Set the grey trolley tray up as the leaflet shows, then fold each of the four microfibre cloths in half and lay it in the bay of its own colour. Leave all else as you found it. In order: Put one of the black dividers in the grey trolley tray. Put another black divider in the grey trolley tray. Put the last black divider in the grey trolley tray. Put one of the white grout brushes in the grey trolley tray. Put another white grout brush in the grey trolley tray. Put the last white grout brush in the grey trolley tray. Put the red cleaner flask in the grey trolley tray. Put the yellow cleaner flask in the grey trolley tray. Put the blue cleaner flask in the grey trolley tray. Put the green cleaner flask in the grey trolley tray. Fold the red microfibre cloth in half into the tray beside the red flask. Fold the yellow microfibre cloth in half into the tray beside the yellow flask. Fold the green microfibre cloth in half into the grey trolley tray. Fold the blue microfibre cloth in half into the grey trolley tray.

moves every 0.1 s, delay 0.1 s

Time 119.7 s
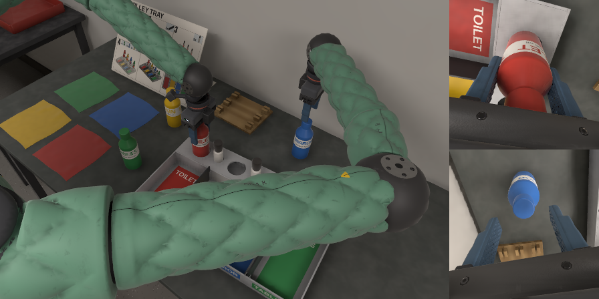C549 R564684450500600500446500416060e557608324 L480702442500600500554500584055e379589492

L499509499
L499510499
L499509499
L498508500
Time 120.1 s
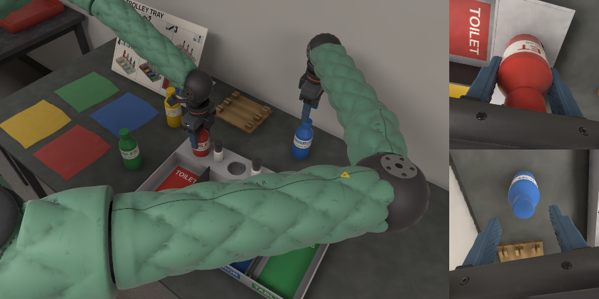C549 R564684450500600500446500416060e557608324 L481707442500600500554500584055e380593491

L498507500
L499505500e508506497
L499503499e507505497
hold
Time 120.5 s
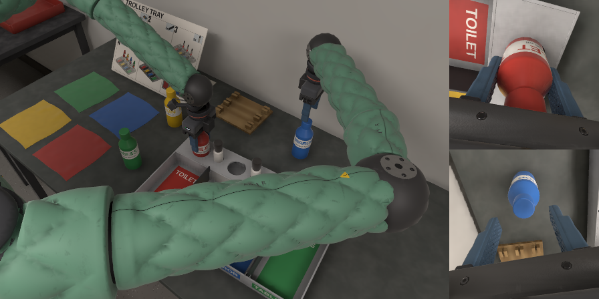C549 R563684450500600500446500416060e557609324 L481710442500600500554500584055e381593491

L498501500
hold
hold
hold
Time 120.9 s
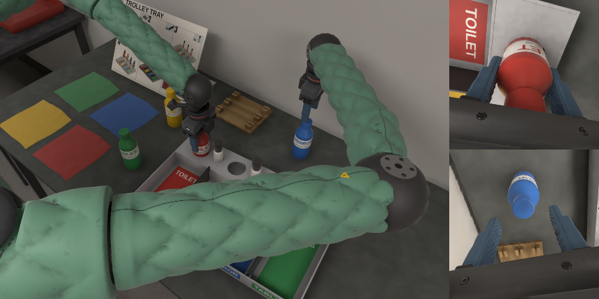C549 R564684450500600500446500416060e557608324 L481710442500600500554500584055e381594491

L499502500500500500525
hold
hold
hold
L498499499
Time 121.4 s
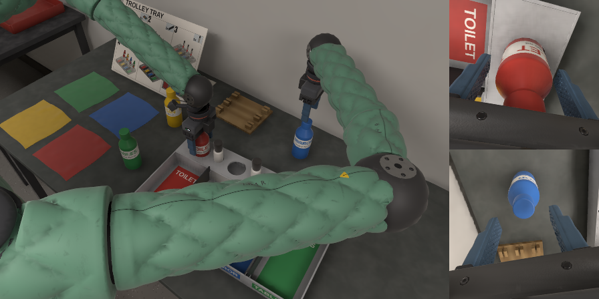C549 R564684450500600500446500416060e557608324 L481711442500600500554500584080e381594491

hold
hold
hold
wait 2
L499490500
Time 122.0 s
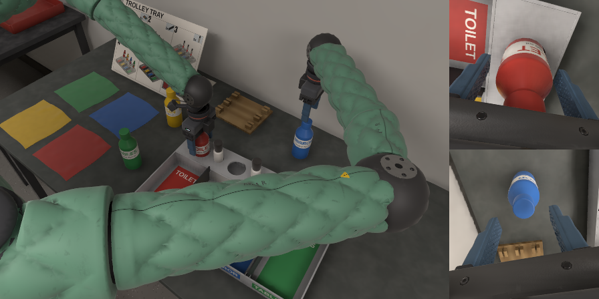C549 R564684450500600500446500416060e557608324 L481711442500600500554500584080e381594491

L499480500
L499469500
L498464499e498483500
L499460499
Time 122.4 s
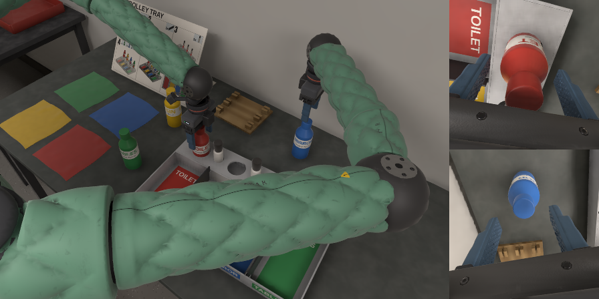C549 R564684450500600500446500416060e557608324 L481700442501600500554500584080e378588492

L498459500
L496460504
L492465510e488484503
L485477524
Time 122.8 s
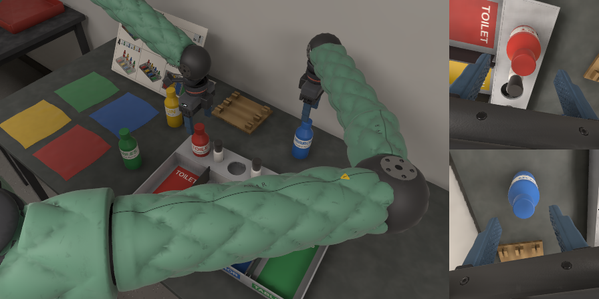C549 R564684450500600500446500416060e557608324 L479685444501600500554500584080e373579493

L477489536
L473498541
L472498543e469504508
L473499542e472502506
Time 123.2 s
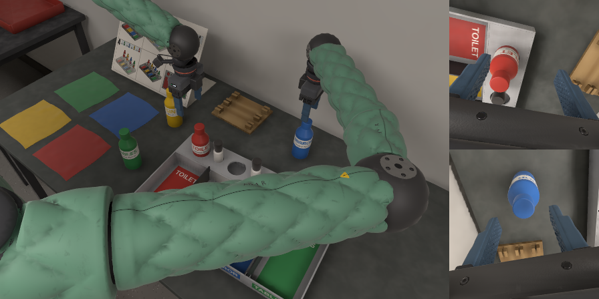C549 R563684450500600500446500416060e557608324 L470682460500600500554500584080e358577497

L474498543e470505506
L474499542e472508505
L474499542e474506504
L476504538e479508503
